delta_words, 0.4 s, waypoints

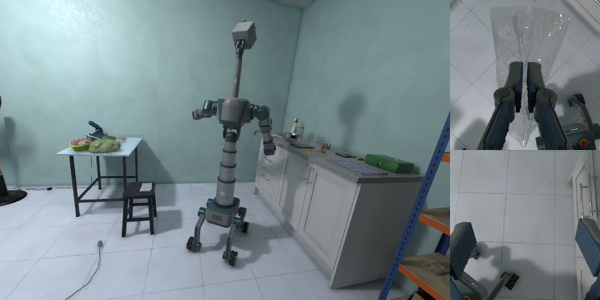R 382 297 1960, -21 71 67, 96 0 29, 96. L 91 285 2142, 30 85 43, 83 0 -56, 4. Base. Camera 584, 2 25 97, 100 -9 0

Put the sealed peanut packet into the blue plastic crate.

R left 1 up 1 near 1 tipaway 0 L left 1 open 2 B565595618
